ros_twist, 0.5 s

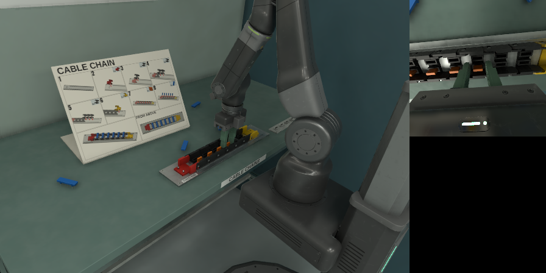R 346 9 31, 0 0 -100, 10 -100 0, 30. Base. Camera -262 686 593, 63 -59 -52, -65 -76 8

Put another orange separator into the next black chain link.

twist: {linear: {x: 0.000, y: -0.009, z: 0.054}, angular: {x: 0.00, y: 0.00, z: 0.00}}
gripper: {position: 0.030}
cmd_vel: {linear: {x: 0.000, y: 0.000}, angular: {z: 0.000}}
